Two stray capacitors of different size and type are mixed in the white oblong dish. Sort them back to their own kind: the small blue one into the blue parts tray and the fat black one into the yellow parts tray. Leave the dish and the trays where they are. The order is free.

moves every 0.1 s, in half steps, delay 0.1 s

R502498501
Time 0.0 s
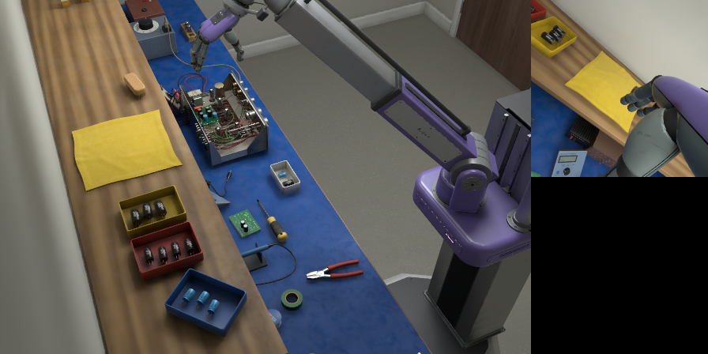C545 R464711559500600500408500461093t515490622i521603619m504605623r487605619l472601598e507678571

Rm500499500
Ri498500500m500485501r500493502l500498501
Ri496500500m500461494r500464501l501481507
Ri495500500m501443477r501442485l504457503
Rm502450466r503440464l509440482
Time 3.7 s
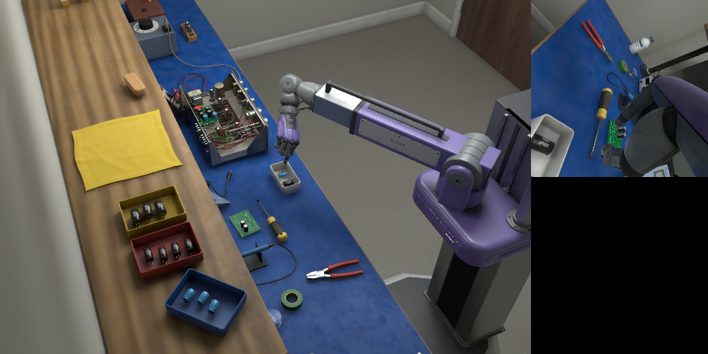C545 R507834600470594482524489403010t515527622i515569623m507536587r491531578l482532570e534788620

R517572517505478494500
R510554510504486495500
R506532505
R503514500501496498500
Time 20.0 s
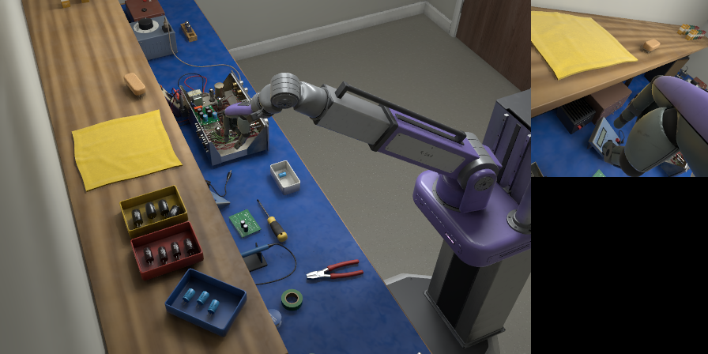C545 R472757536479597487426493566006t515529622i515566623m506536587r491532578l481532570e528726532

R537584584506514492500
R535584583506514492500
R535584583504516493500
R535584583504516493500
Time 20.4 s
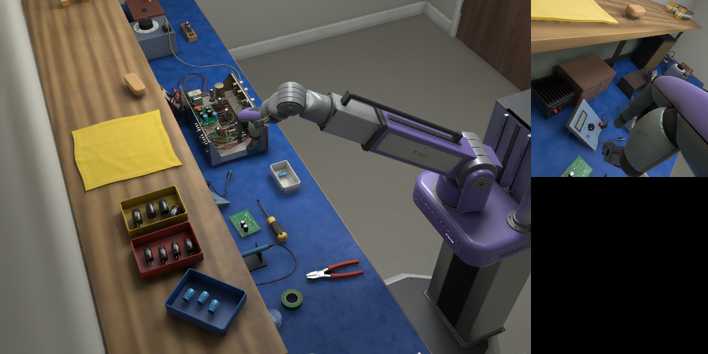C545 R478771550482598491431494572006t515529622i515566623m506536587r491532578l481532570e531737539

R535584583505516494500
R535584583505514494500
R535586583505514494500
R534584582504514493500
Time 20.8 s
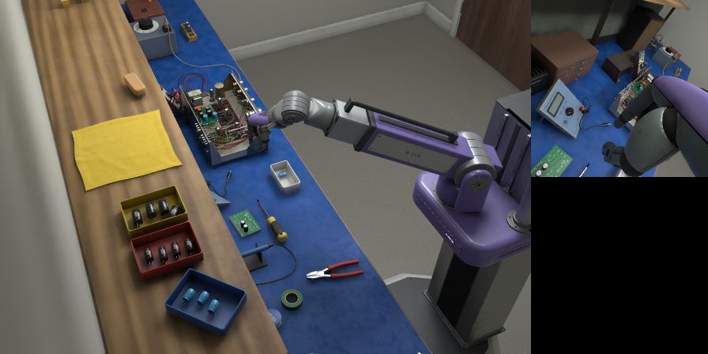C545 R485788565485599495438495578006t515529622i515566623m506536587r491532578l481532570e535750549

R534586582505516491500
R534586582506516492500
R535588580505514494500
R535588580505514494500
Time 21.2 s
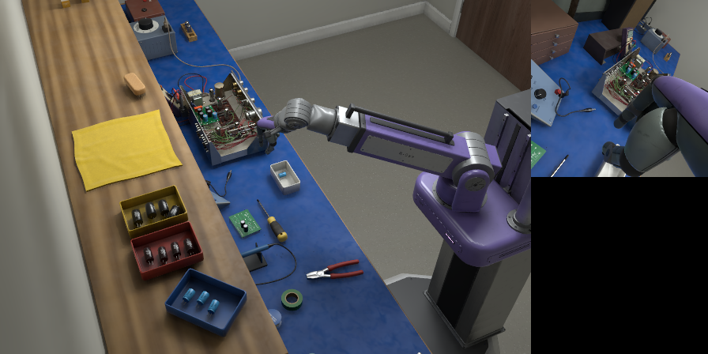C545 R491804581490599498445496584006t515529622i515566623m506536587r491532578l481532570e538763559

R535588580504514493500
R533588579505514494500
R532590578505514494500
R532594575505514494500
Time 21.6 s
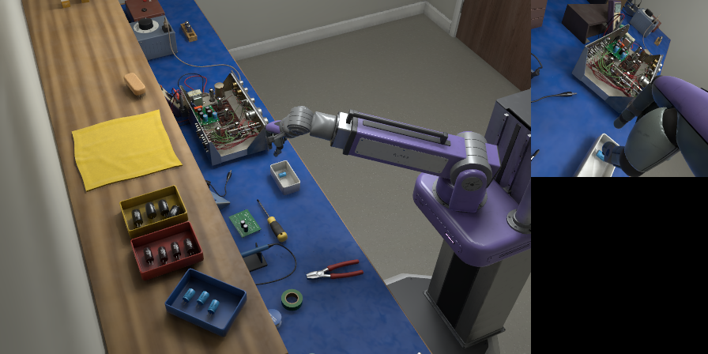C545 R498821596494600501453496588006t515529622i515566623m506536587r491532578l481532570e541777568

R529594568505514494500
R525590554504512495500
R520580542503508497500
R514564527503506497500
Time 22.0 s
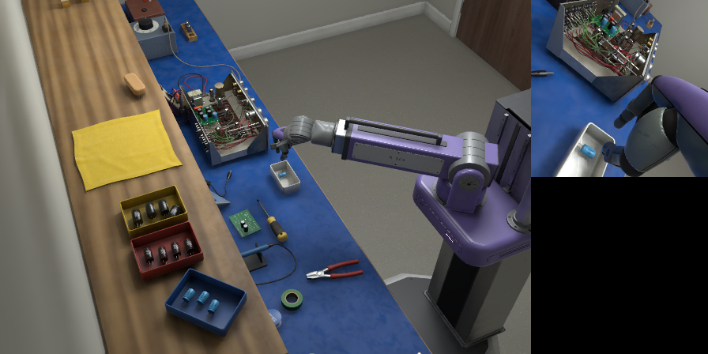C545 R503839609498600504460495592006t515529622i515566623m506536587r491532578l481532570e543791577

R509546518
R505524507503502500500
hold
hold
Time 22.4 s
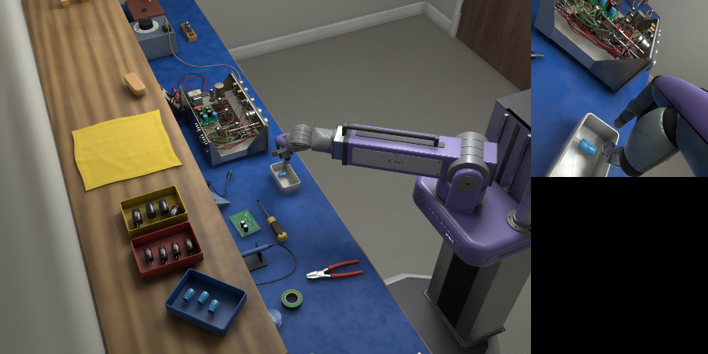C545 R505849613499600505463495593006t515529622i515566623m506536587r491532578l481532570e544799579

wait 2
R500498500
R498498499
R497500497
hold
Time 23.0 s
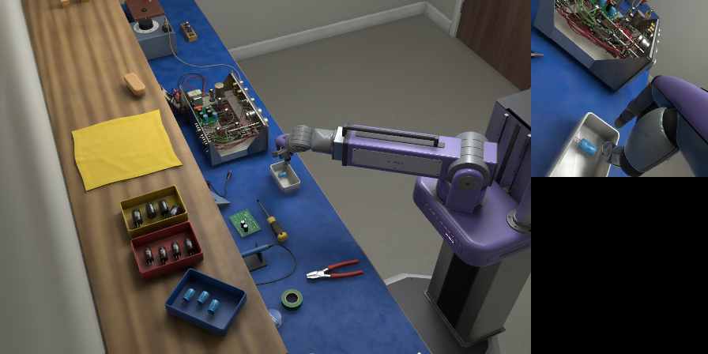C545 R505849613499600506463494593006t515529622i515566623m506536587r491532578l481532570e543799579

hold
hold
R500514500500502497500
R498532499501502496500
R498550499
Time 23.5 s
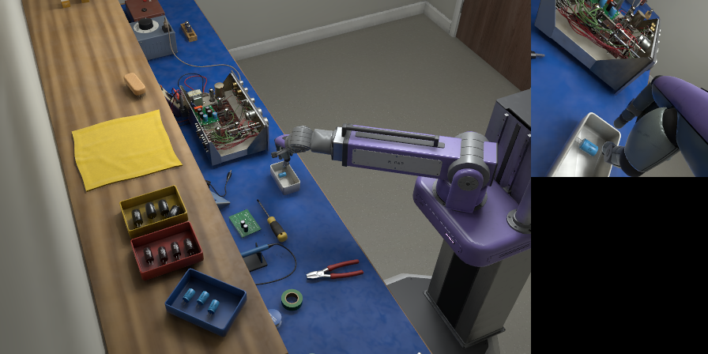C545 R505850613499600506463495593006t515529622i515566623m506536587r491532578l481532570e543800579

R500556500501500496500
R500552500
R500544500
R500532500
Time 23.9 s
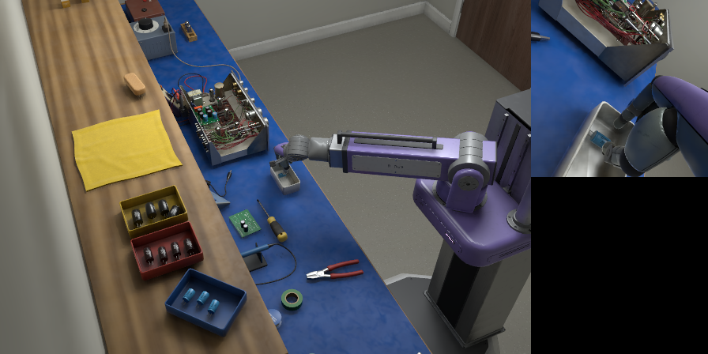C545 R505859613502600506464495593006t515529622i515566623m506536587r491532578l481532570e541808578

R501524498
R504516495490500497500
R505512491482500493500t500502500i500498500
R504506493482500493500t500505500i501495499
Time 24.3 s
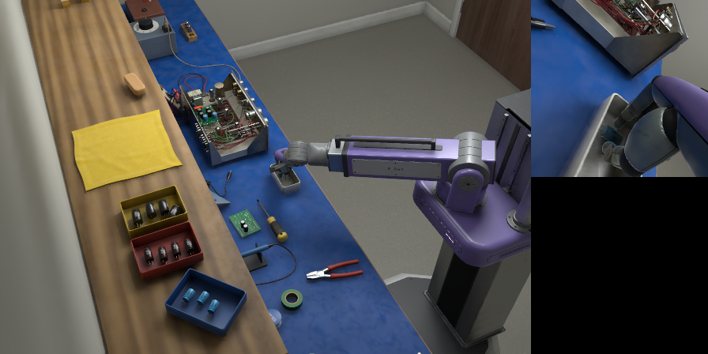C545 R505865612503600505464497593006t515529622i515566623m506536587r491532578l481532570e541812579

R504504495t500505500
Rt500504500i500498500
Rt500501500i499505501
Rt500505498i500499500m500500499r500499498l501500499
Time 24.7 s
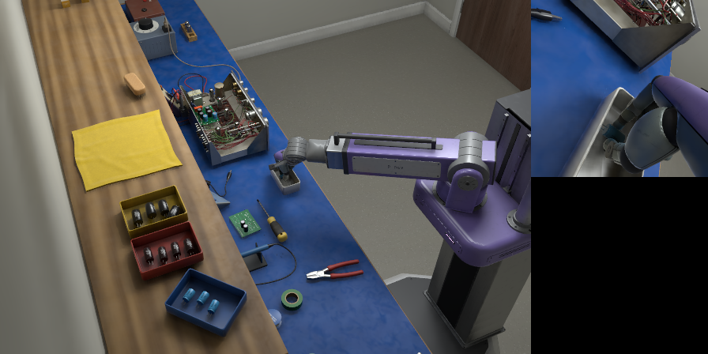C545 R505866611506600497463505593000t515534622i516563622m506536587r491532578l481532570e540810581

Rt501512496i501491498m500498496r501499496l501499496
Rt501515495i502487497l502499496
R500496500t501512496m500498496r500499496l502500496
R500486500m500498496r500499496l502500496
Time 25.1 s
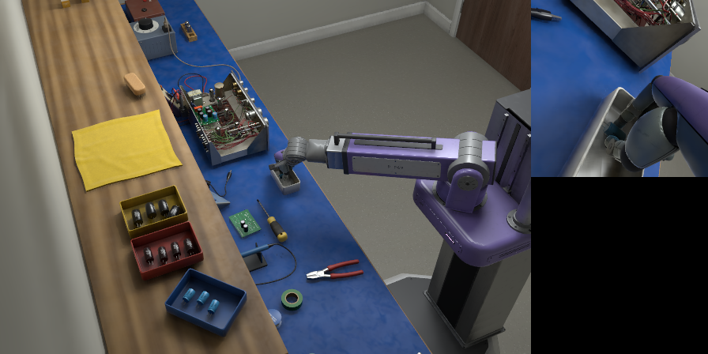C545 R505866611506600497463505593000t515537621i516563622m506534584r492531575l482532567e540810581

R500464500i502487497m500498496r500499496l501499496
R500440500m500499496r500499496l501499496
R499418492499498502500m501499496r500499496l500499496
R496402473499492502500m501499496r500499496l500500497
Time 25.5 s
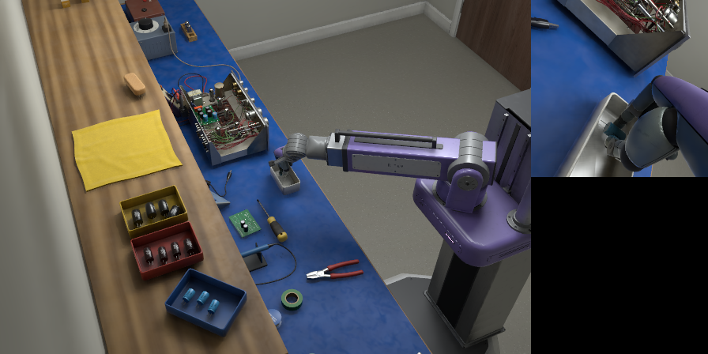C545 R505860611506600497464505593000t515537621i516563622m506533579r492530571l484531562e540806581

R492394452496488502500m500499496r500499496l500500497
R488396433496484502500m500499496r500499496
R485406418495480503500
R482412408495478503500m500500497r500500497
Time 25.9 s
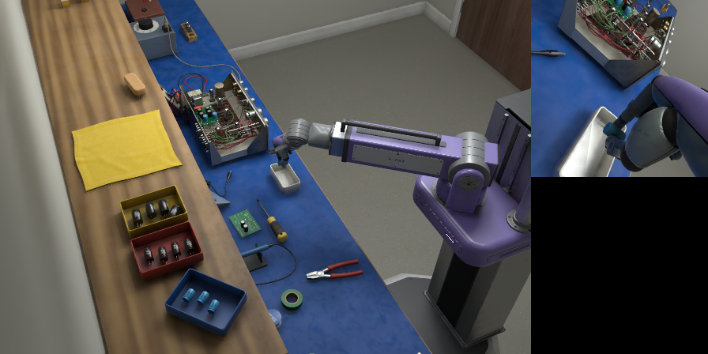C545 R504842603505600496458506590000t515537621i516562622m507532574r492528567l483531558e541791576

R483416401493478505500
R484418399493478505500
R486422398492478506500m500501498r500501498
R486422398492476506500
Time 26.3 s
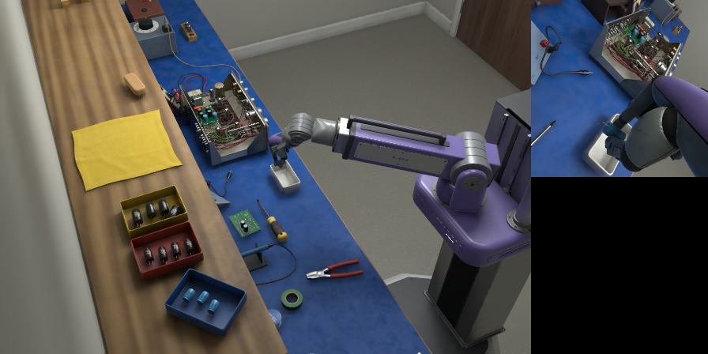C545 R501826586503600493446507584000t515537621i516562622m507532572r492528565l483531557e542778565

R488424397492476506500
R490424396492476506500
R491426394492478506500
R491426394492476509500
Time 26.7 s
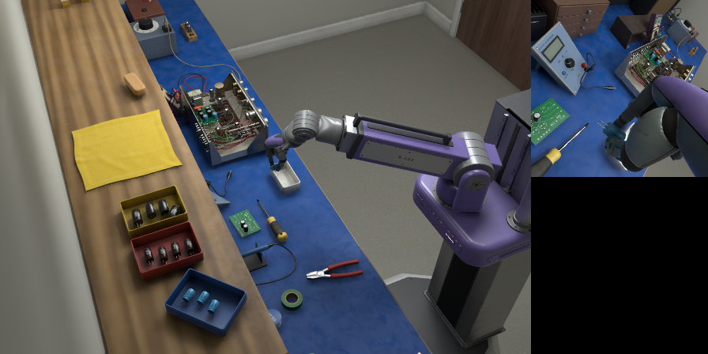C545 R498809564499599489432508573000t515537621i516562622m507532570r492529565l483531557e544764551

R491426394492476509500
R491424394492476509500
R491426394494476508500
R493426396494476508500
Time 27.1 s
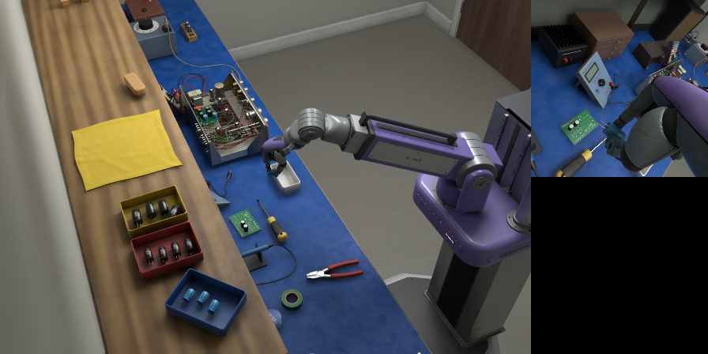C545 R496796544496599485422506562000t515537621i516562622m507532570r492529565l483531557e545753539

R492426393492476509500
R491426397492476509500
R491426397492476509500
R491426397492476509500
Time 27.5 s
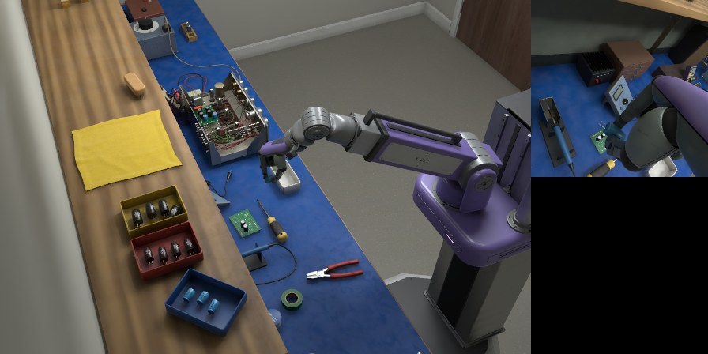C545 R495782525493598481413504549000t515537621i516562622m507533570r492529565l483531557e546743528

R493426396491476508500
R491424394492476509500
R490426396492476509500
R490426396492476509500
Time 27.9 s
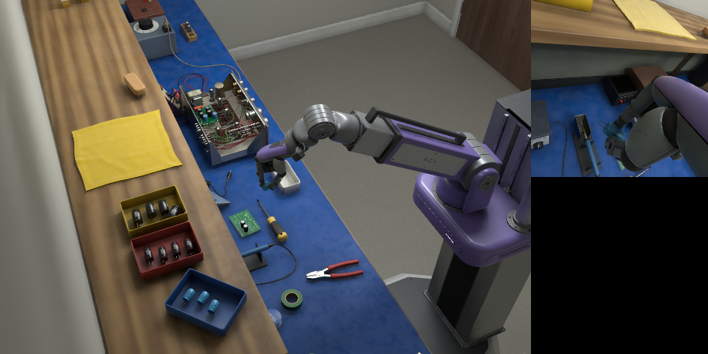C545 R493770507492597476407501537000t515537621i516562622m507533570r492529565l483531557e545735519

R491428397494476508500
R491426397494476508500
R490428396492478509500
R487430396491478508500
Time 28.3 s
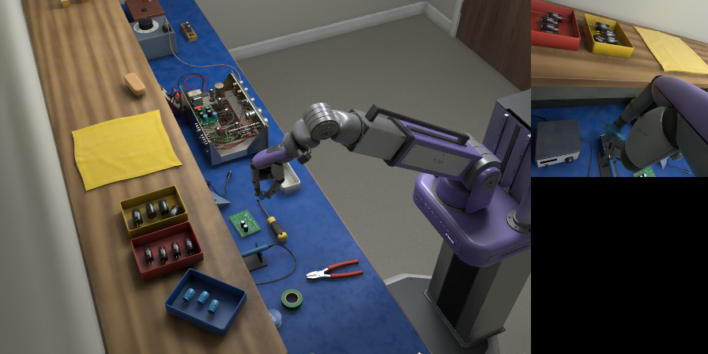C545 R491754485490595471402496521000t515537621i516562622m507533570r492529565l483531557e542721504

R485434392491476508500
R482436392492474509500
R479444390492476509500
R473454388492476509500
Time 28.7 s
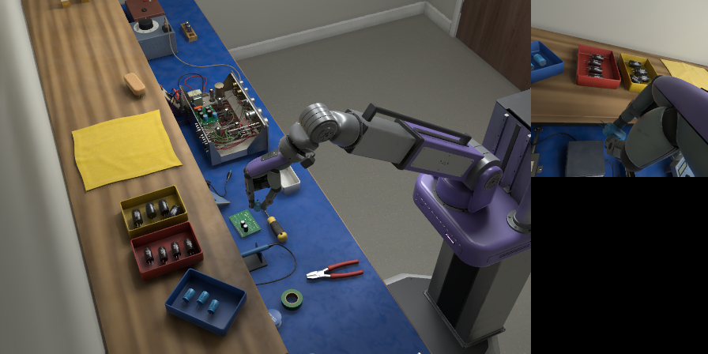C545 R489744466490594467401493508000t515537621i516562622m507533570r492529565l483531557e539714495

R467466385492476506500
R461476383492476506500
R457484385492476506500
R455492385492476509500
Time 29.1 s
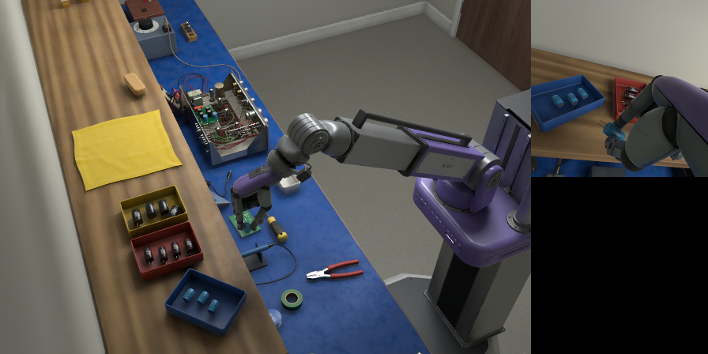C545 R482736441492592461401488491000t515537621i516562622m507533570r492529565l483531557e529708477

R455498385491476508500t502512495r500500498
R455506385491476508500
R458516393492476506500
R463528410494480508500
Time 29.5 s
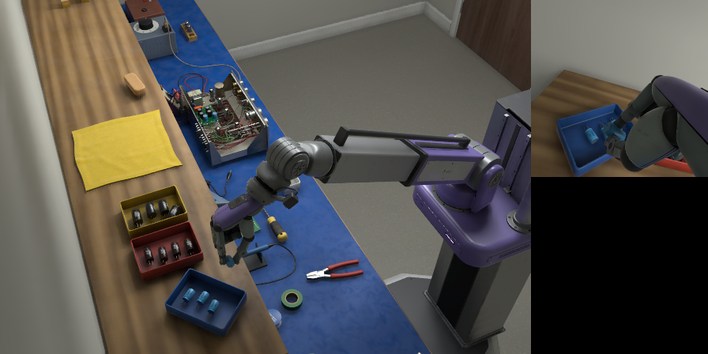C545 R474736419495590456404483476000t515537621i516562622m507533570r492529564l483531557e518710463

R471536432495484506500
R481538456495488503500
R490528481
R495514496
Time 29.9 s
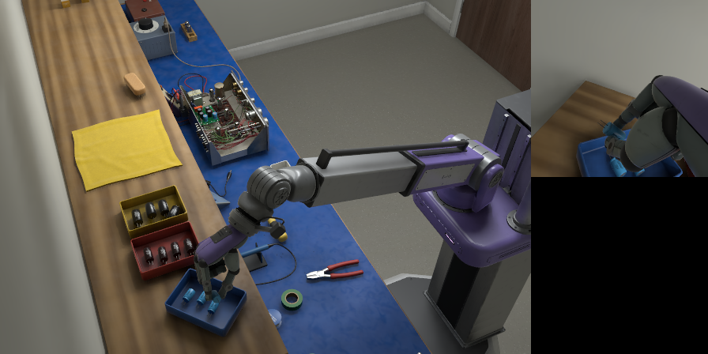C545 R469742407496589454408479467000t516537621i516562622m507533570r492529564l483531557e513715456

hold
hold
R502498504
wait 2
R502496507
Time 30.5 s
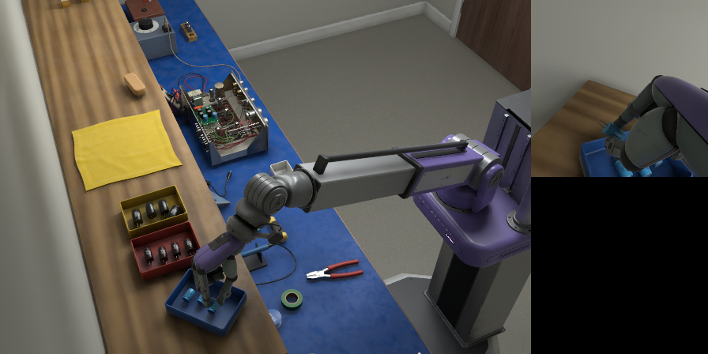C545 R468744406497588453408479467000t516537621i516562622m507533570r492529564l483531557e512718456

R504496508
hold
hold
hold
R502512504503496500500
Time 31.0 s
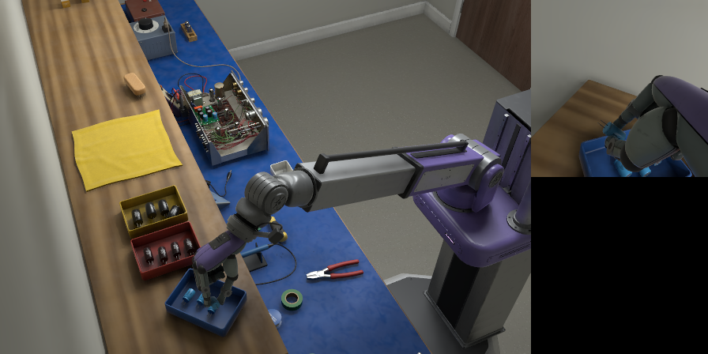C545 R468744406497588453408479467000t516537621i516562622m507533570r492529564l483531557e512718456

R505528504504494501500
R505542504506492502500
R505546504
R502542504
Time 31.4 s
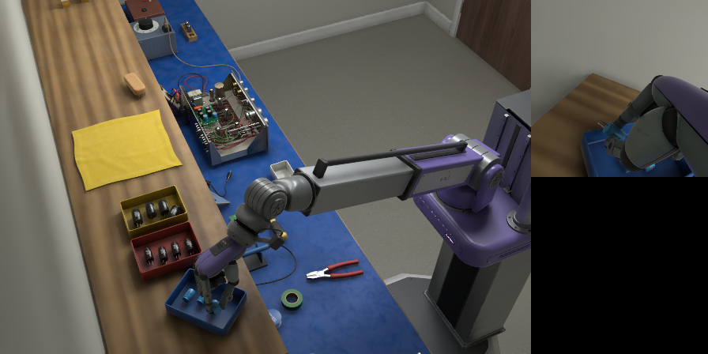C545 R469750406498590456410479463000t516537621i516562622m507533570r492529564l483531557e512721456

R501534506t501509497i501491498
R501524506t500503499i500497499r500500499
R502518504t500499500i500501500r500500499
Rr499500500
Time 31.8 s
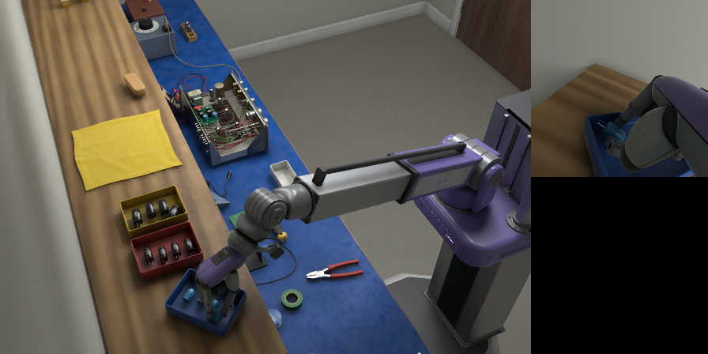C545 R469756406498590456410479462000t515537622i516563622m507533570r493529564l483531557e512728456

Rt500499500r499500500
Rt500499500i500501500r500500499
Rt500497500i499503501r500500499
R502498504t500496500i499505501
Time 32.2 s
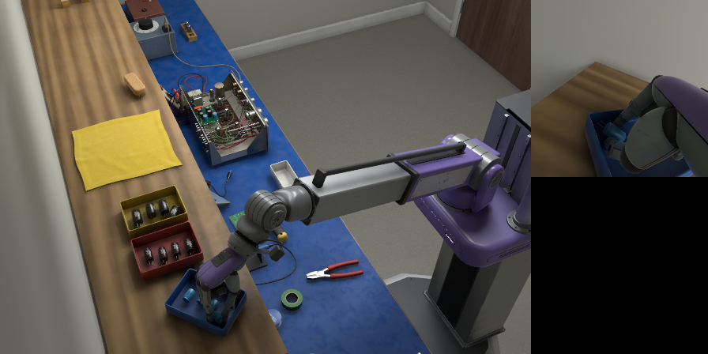C545 R469757406498590456410479462000t515535622i516565622m507533570r492529565l483531557e512729456

Rt500495500i499503500m500500503r500500503l500500502
Ri500499500m500500505l500500504
Rt500496500i500499500r500500503
Rt500496501i500499500m500501503r500501502
